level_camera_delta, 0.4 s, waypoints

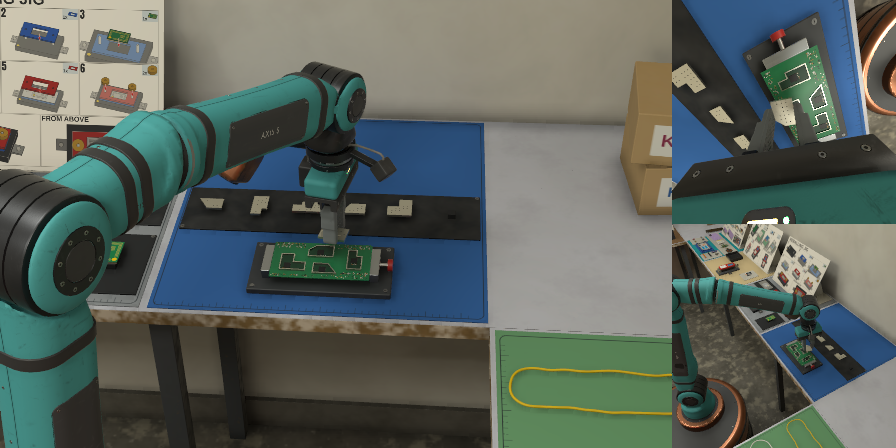R -27 994 1281, 1 100 1, -29 1 -96, 27. Camera 1056, -1 61 79, 100 2 0

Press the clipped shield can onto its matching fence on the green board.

R482510491499478500489
